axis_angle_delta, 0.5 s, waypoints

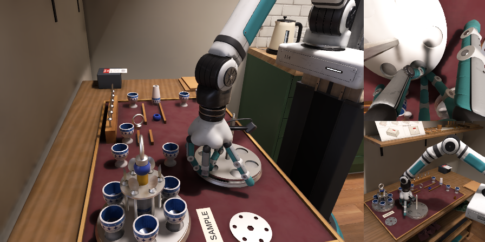R 635 175 36, 0 0 -100, 97 26 0, 5, tips 0 -9 146, 107 -35 134, 7 9 147, -7 9 147, -103 -33 138. Base. Camera 937 601 431, -42 -79 -45, -89 45 4

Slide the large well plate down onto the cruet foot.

position: -0.1 0.0 0.2; rotation: 0.21 0.11 0.97 0.1; gripper: 0.6; thumb: 0.0 -0.1 0.0; index: 0.0 0.0 0.0; middle: 0.0 0.1 0.0; ring: -0.1 0.0 0.0; little: -0.1 0.0 -0.1
base: 0.0 0.0 0.0
